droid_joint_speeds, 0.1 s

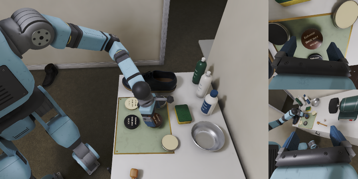R joints 50 20 -30 110 -99 79 4, 565 -48 421, 13 88 -47, 89 -31 -34, 94. L joints -11 53 -2 118 -143 84 52, 443 500 66, 28 15 -95, 47 -88 0, 94. Torso joints 404. Camera 718 160 781, -49 42 -77, 70 71 -6

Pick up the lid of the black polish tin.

[0.00, 0.00, 0.00, 0.00, 0.00, 0.00, 0.00, 0.00, -0.33, -0.01, 0.04, 0.49, -0.15, 0.10, 0.21, 0.00, 0.001]
